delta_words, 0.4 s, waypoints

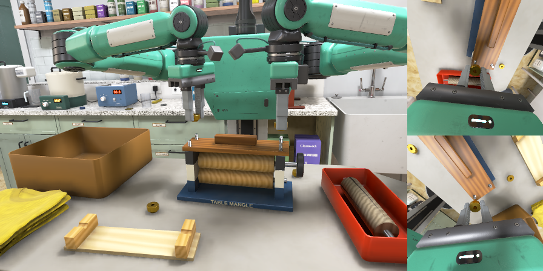R -29 143 664, 0 100 1, -69 1 -72, 24. L 153 144 555, 0 100 1, 24 -1 97, 25. Base. Camera 334, -1 29 96, 100 5 0

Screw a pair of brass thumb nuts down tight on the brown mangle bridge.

R down 22 away 1 close 11 L right 2 down 22 away 1 close 11 B500500500
